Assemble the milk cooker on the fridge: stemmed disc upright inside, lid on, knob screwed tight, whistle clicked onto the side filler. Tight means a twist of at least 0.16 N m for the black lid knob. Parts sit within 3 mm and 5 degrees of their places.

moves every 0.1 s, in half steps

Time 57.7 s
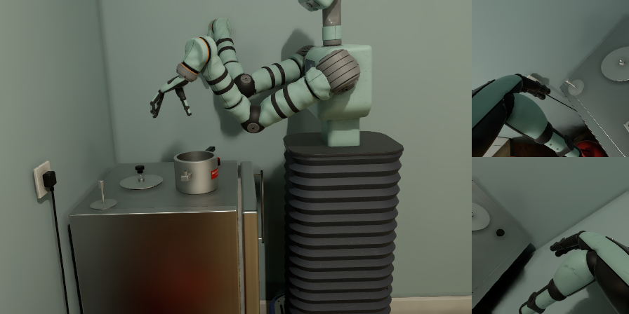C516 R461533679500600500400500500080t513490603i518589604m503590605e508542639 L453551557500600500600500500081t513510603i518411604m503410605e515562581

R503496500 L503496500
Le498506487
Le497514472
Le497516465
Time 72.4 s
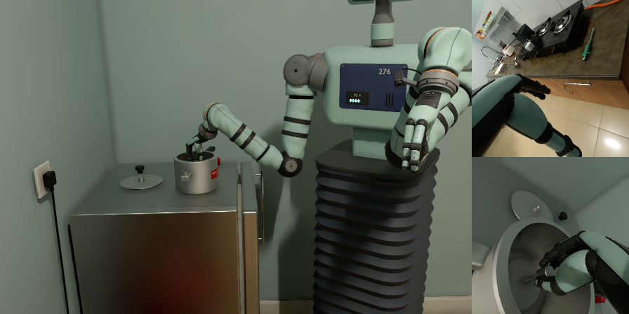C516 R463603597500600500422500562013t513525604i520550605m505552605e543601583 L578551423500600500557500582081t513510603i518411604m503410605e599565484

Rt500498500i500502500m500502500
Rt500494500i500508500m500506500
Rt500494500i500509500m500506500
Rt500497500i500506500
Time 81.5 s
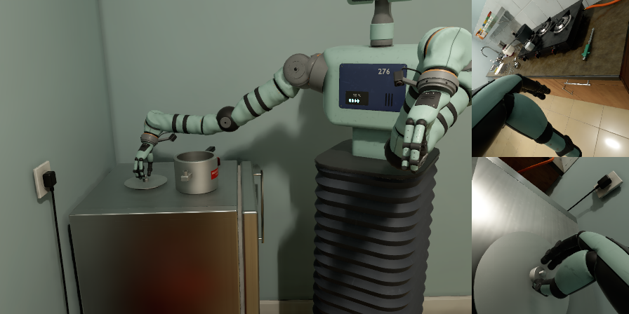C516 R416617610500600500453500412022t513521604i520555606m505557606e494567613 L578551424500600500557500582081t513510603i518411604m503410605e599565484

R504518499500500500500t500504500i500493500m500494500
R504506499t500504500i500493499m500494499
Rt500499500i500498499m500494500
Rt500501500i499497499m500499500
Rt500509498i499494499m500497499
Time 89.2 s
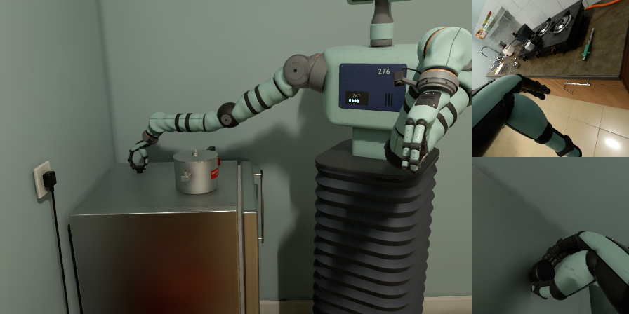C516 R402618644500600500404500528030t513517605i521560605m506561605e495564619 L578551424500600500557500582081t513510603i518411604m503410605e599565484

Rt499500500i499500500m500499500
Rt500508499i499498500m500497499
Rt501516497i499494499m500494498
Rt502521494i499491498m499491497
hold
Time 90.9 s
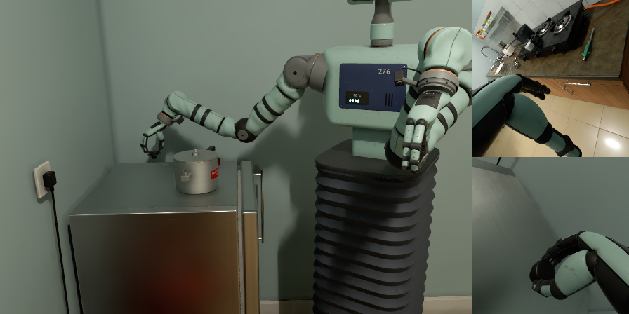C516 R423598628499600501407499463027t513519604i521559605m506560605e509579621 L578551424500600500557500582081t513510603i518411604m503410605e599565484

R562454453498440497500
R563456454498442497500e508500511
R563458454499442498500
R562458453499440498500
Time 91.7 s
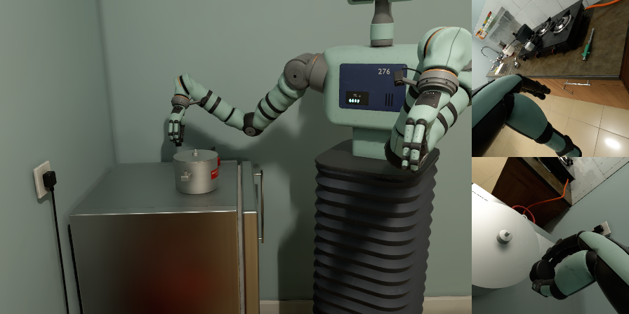C516 R450582608499600501470501405027t513519604i521559605m506560605e516577634 L578551424500600500557500582081t513510603i518411604m503410605e599565484

R562470453498442497500e501470536
R560476454499442498500e500470530
R555484460499448498500e500472527
R539494472498464497500e501478522
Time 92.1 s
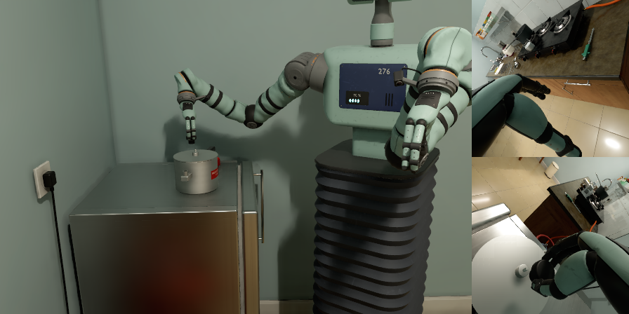C516 R462578598499600501510501400027t514519604i521559605m506559605e516571641 L578551423500600500557500582081t513510603i518411604m503410605e599565484

R523504484498480497500e503490510
R513504493497490500500e502498503
hold
hold
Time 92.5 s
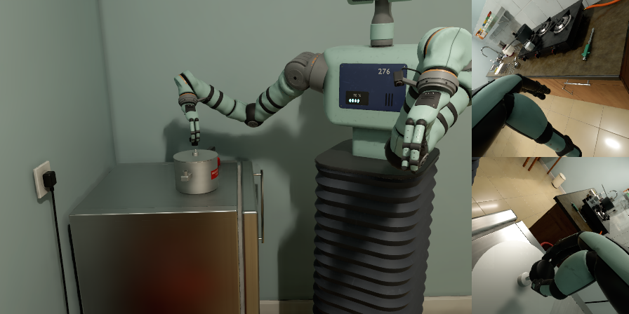C516 R464580597500600500516500401027t514519604i521559605m506559605e517569642 L578551424500600500557500582081t513510603i518411604m503410605e599565484

hold
R503504500
R504514499
R504516499
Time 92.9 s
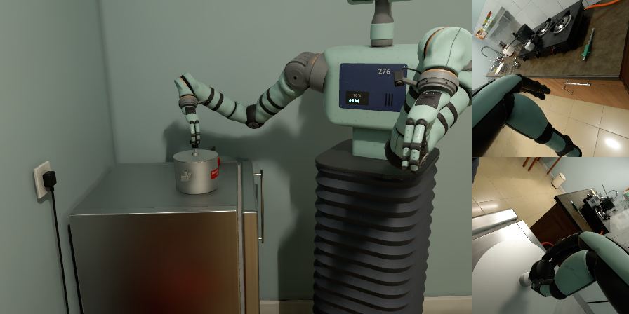C516 R464582597500600500516500401027t514519604i521559605m506559605e517571642 L578551424500600500557500582081t513510603i518411604m503410605e599565484

R503514500
R503514500
R503510500
R503504500t500520494i498490498m499490497
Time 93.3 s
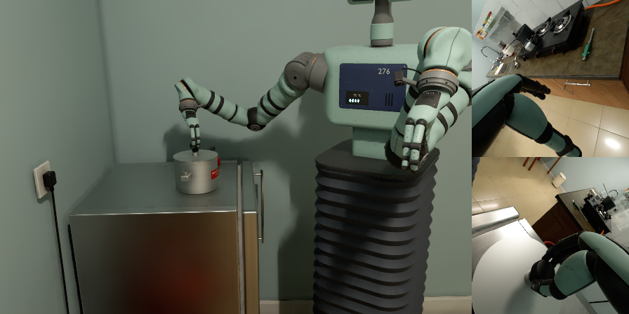C516 R464585597500600500516500401027t514519604i521559605m506559605e519573640 L578551424500600500557500582081t513510603i518411604m503410605e599565484

hold
hold
hold
R500502500502534499500e519526489
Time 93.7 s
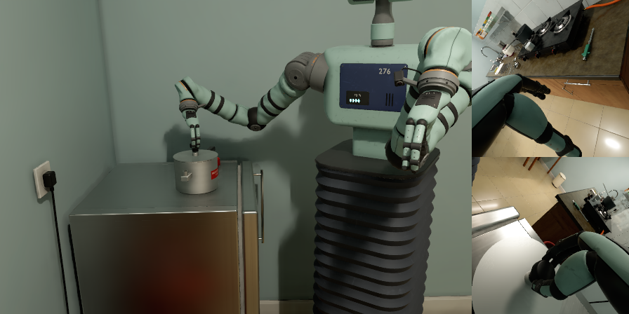C516 R464585597500600500513500401027t513519604i520559605m505559605e519573640 L578551424500600500557500582081t513510603i518411604m503410605e599565484

R502502499502568499500t501519495i499491498m500491497
R503502500500592500500e553556474
R503504500500608500500t502518495i499492498e557558463
R502504499500616500500e553552461
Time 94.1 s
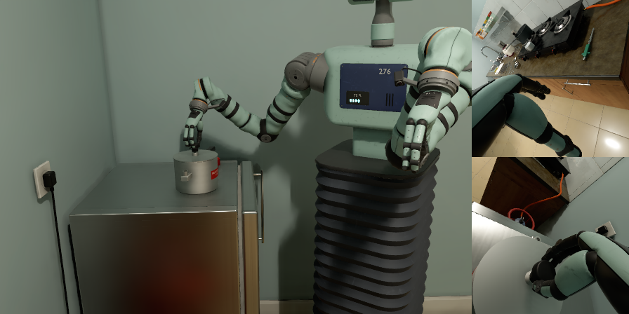C516 R464585596500600501443501418027t512519604i521558605m505559605e528583635 L578551424500600500557500582081t513510603i518411604m503410605e599565484

R502502499500616500500t502518496e542542462
R500502500500616500500e526532464
R500504500500616500500e509526459
R501504502501616502500e490528438
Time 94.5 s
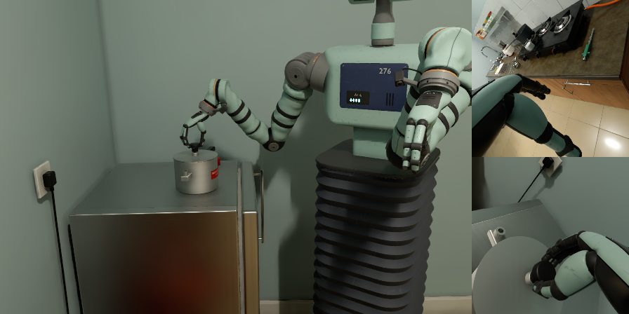C516 R464585596501600500400501493027t511518604i521558605m505559605e533590627 L578551423500600500557500582081t513510603i518411604m503410605e599565484

R501502502501614502500t504518496i499493499m500492498e478538395
R498502501500600503500e479540355
R500502500501580502500t502513497i499494499m500494498e487526349
R503502500502548499500t501505499i499498499m500498499
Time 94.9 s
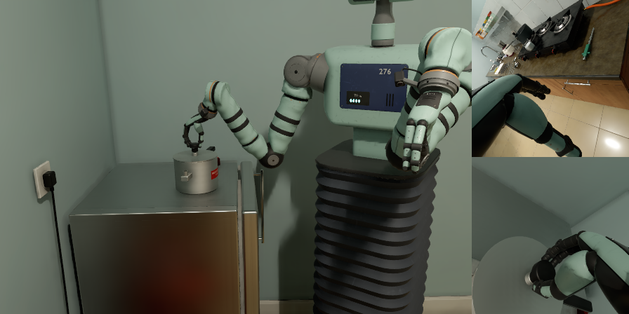C516 R463585596500600499418500557028t512518604i521558605m506560605e529597598 L578551423500600500557500582081t513510603i518411604m503410605e599565484

Rt500499500i500501500m499500500e500502466
R501500502500500500500t500499500i500501500m500501500
R503498500500490500500t501498500i500502500m500501500
R504494502500466500500t501498500i500502500m500502500
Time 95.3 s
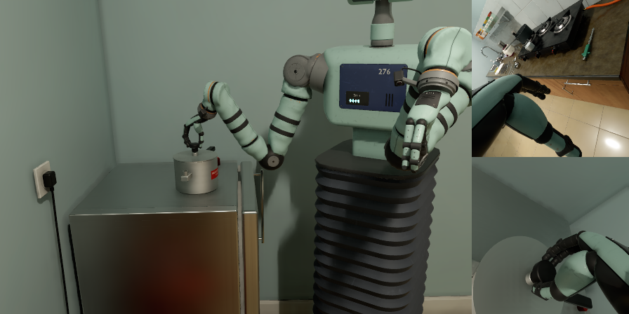C516 R463585596500600500415500553032t512516604i521561605m505562605e529598594 L578551424500600500557500582081t513510603i518411604m503410605e598565484

R502492503500438500500t501495500i500505500m500505500e511492591
R502494503500412500500t500497500e519480632
R504496502500394500500t500498500
R506496501498386501500i499502500e516472594
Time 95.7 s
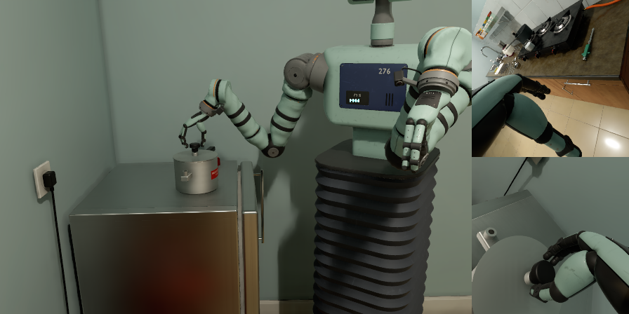C516 R464585597501600502401501486040t512513604i521565605m505566605e532594619 L578551424500600500557500582081t513510603i518411604m503410605e599565484

R504496502497384500500e502476558
R503496500497384500500e483472545
R502494499497384500500e469464542
R503494500497384500500
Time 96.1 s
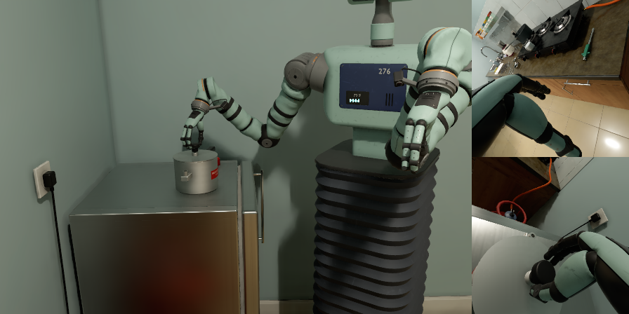C516 R464585596500600501449501414041t512512604i520566605m505566605e529587630 L578551423500600500557500582081t513510603i518411604m503410605e599565484

R502494503497388500500t500503500i500497500m500498500e449446542
R502494503497402500500t500505500i500495500m500496500
R503494500498420501500t500505500m500496500e457444533
R503496500498454501500t500505500i500495500m500496500
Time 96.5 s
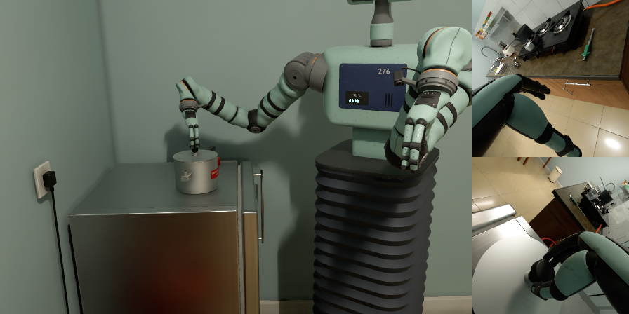C516 R464585597500600500514500401032t512517604i520561605m505562605e519575639 L578551424500600500557500582081t513510603i518411604m503410605e599565484

Rt500504500i500495500m500496500
Rt500499500i501500500m500496500
R503496500500508500500i500501500m500498500
R503498500500534500500t501507499i500496499
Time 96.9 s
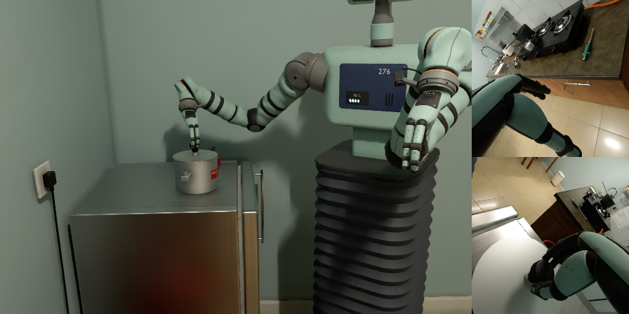C516 R464585597500600500511500401032t512516605i520561606m505560605e518574639 L578551423500600500557500582081t513510603i518411604m503410605e599565484

R503502500500564500500t501514498i499493499m500496499
R503502500500590500500t501514497m500495498e551552475
R503502500500608500500t502514497i499493499m500494498e556556464
R503502500500614500500t503515497i499492498m500493498e552552462
